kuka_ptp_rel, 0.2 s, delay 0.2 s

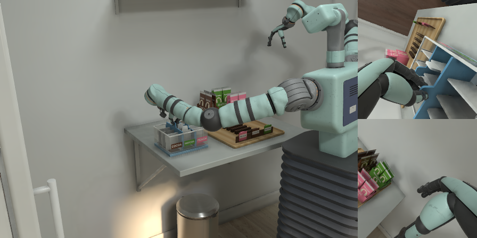R joints 122 85 -80 106 -118 102 -159, 480 -263 416, 0 0 -100, 100 -7 0, 81, tips 13 -10 103, 18 89 104, 3 90 105. L joints 54 50 -10 54 135 -121 -64, 577 358 127, 32 -16 -94, 23 97 -9, 0, tips 12 -32 105, 21 -45 106, 5 -45 105. Torso joints 262. Base. Camera -630 1387 701, 71 -62 -33, -66 -75 -2

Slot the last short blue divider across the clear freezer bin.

R: PTP_REL {A1 -0.03, A2 -0.05, A3 -0.01, A4 -0.06, A5 0.00, A6 -0.02, A7 -0.01}
L: PTP_REL {A1 0.07, A2 -0.03, A3 -0.03, A4 -0.14, A5 -0.03, A6 -0.01, A7 -0.06}
L: GRIP(2.2)
L: SET_thumb({thumb_x 0.0, thumb_y 3.0, thumb_z 0.0})
L: SET_index({index_x 0.9, index_y -2.1, index_z 0.0})
L: SET_middle({middle_x 0.1, middle_y -2.1, middle_z 0.0})
